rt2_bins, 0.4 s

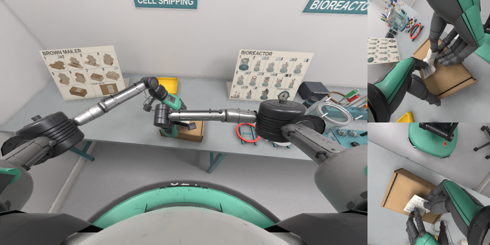R 421 24 108, 79 -27 -55, -52 19 -83, 0, tips 16 40 125, 22 51 126, 4 46 123, -12 47 121, -28 49 109. L 497 57 95, 16 8 -98, 17 98 11, 96, tips 15 12 123, 21 -106 124, 4 -105 126, -13 -107 122, -28 -105 102. Base. Head 0 54. Camera 84 1 625, 56 0 -83, 0 -100 0

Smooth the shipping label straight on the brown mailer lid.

0 128 128 132 128 128 128 255 129 119 131 129 134 130 127 131 129 128 128 128 128 129 128 128 128 128 128 128 128 0 128 128 128 128 128 128 128 127 128 128 128 128 128 128 128 128 128 128 128 128
